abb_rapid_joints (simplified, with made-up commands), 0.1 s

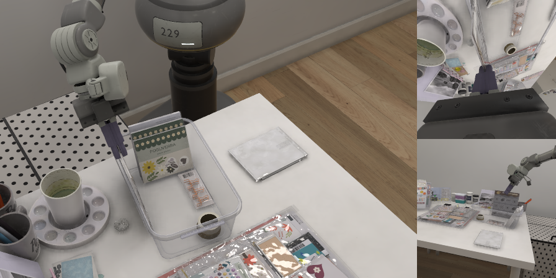R joints 9 66 16 43 11 55 -43, 775 49 181, 31 38 -87, -58 80 15, 3. Torso joints 86. Camera 1540 411 1004, -70 -16 -69, -22 98 -1
MoveAbsJ [8.6,66.1,16.1,43.3,10.9,54.6,-42.7], v10, fine, tool0;
g_MoveTo 3.2;
Set_torso [85.5];

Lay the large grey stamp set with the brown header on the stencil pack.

MoveAbsJ [8.4,63.7,15.9,41.6,10.7,58.3,-41.3], v150, fine, tool0;
g_MoveTo 0.0;
